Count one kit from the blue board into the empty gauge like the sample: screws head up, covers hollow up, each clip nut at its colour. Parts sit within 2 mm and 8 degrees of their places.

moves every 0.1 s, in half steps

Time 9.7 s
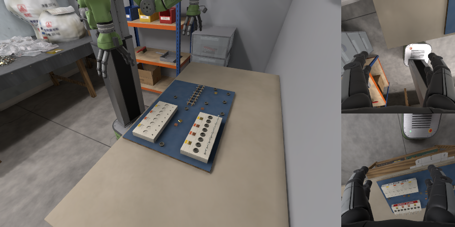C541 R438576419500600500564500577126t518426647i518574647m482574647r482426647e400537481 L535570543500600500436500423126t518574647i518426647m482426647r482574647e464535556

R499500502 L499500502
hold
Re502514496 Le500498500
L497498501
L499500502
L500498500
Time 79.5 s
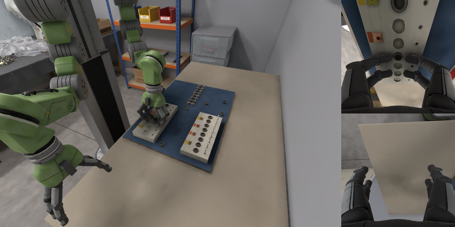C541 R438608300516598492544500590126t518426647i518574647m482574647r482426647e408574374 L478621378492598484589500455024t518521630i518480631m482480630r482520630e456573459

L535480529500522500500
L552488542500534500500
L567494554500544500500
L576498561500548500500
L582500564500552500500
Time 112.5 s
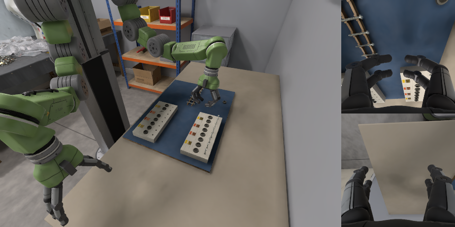C541 R438608300516598492544500590126t518426647i518574647m482574647r482426647e408574374 L540619406488598486578501438024t518520630i518480631m482480631r482519630e483566461

L615502547499542497500
L604504542499538497500
L583510536499532497500
L557518525499522497500
L531518514502512496500
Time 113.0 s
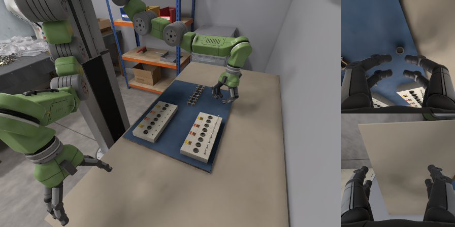C541 R438608300516598492544500590126t518426647i518574647m482574647r482426647e408574374 L562623415485598490557500418024t518520630i518480631m482480631r482519631e504552459

L511508505502506496500
L501502503499502497500
L497500501
hold
L498502499
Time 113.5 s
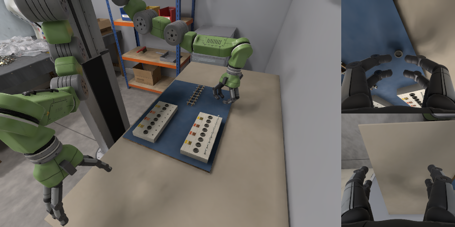C541 R438608300516598492544500590126t518426647i518574647m482574647r482426647e407574374 L563623415486598490556500417024t518520630i518480631m482480631r482519631e505552459

L498510499
L497516501
L497516501
L499510502
L498502504
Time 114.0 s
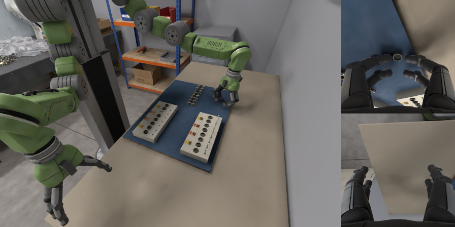C541 R438608300516598492544500590126t518426647i518574647m482574647r482426647e408574374 L563627415486598490556500417024t518520630i518480631m482480631r482519631e505552458

hold
hold
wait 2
Lt500497500i500503500m500503500r500497500
Lt500495500i500505500m500505500r500495500
Li500505500m500505500
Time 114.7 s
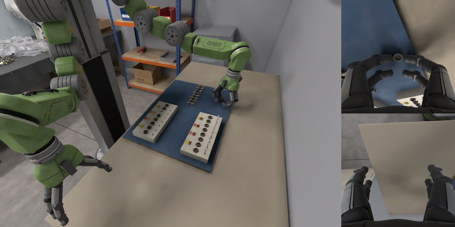C541 R438608300516598492544500590126t518426647i518574647m482574647r482426647e408574374 L563627415486598490556500417017t518516630i518483631m482483631r482517631e505552458

Lt500496500i500505500m500505500r500495500
Lt500497500i500504500m500504500r500496500
Lt500502500i500501500m500501500r500499500
Lt500500498i500504497m500503498r500497498
Lt500499498i500506497m500504497r500497498
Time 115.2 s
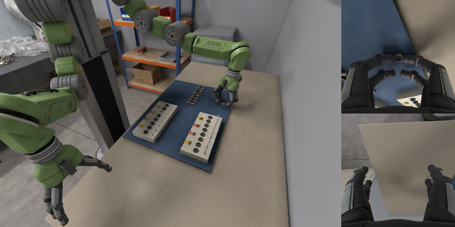C541 R438608300516598492544500590126t518426647i518574647m482574647r482426647e408574374 L563627415486598490556500417014t518516630i518486630m482488630r482512630e505552458

L497496501t500496498i500506497m500505497r500495497
L491478500t500496499r500496499
L479462498
L449462490i500506498m500501500
L418470481
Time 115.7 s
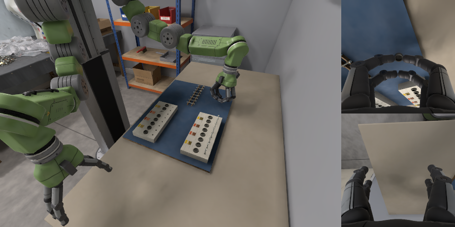C541 R438608300516598492544500590126t518426647i518574647m482574647r482426647e408574374 L556620413486599490556499417014t518516631i518486631m482492628r482508628e500555459

L392482474
Re501502498 L379490469e419532508
L374494469
L375496468
L372498469
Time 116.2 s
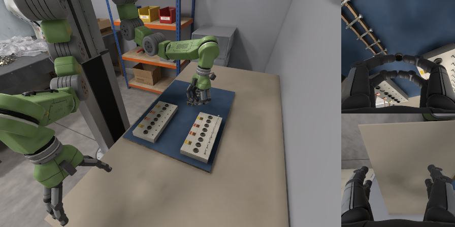C541 R438608300516598492544500590126t518426647i518574647m482574647r482426647e408574374 L524618404487599490556499417013t518516631i518487631m482492628r482508628e478565462

L373496467
L375498468
L376498470
L384498472
L400500476
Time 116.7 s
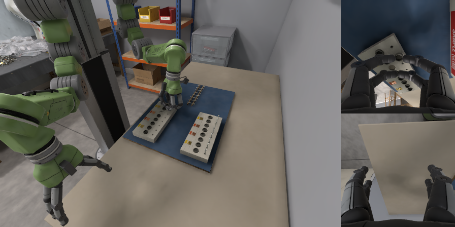C541 R438608300516598492544500590126t518426647i518574647m482574647r482426647e408574374 L492617395487599490556499417013t518516631i518487631m482492628r482508628e461571466

L424508481
L448514487
L473512495
hold
hold
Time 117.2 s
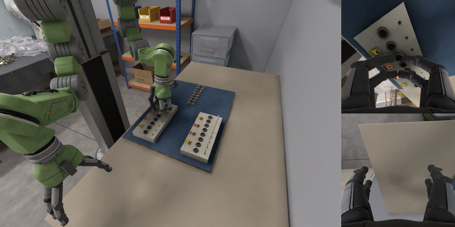C541 R438608300516598492544500590126t518426647i518574647m482574647r482426647e408574374 L483619393486599490556500417013t518516631i518487631m482492628r482508628e456573466

hold
L495504502
L492510503
L495510502
L498506499
